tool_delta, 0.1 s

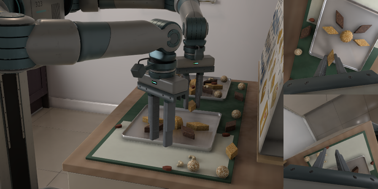R 50 423 853, 1 100 0, -64 0 77, 38. L 171 466 1193, 1 100 1, -98 1 -19, 29. Base. Camera 518, 0 34 94, 100 0 0

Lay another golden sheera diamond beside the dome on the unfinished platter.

R500500500500500500500 L511539504499501511498 B500500500
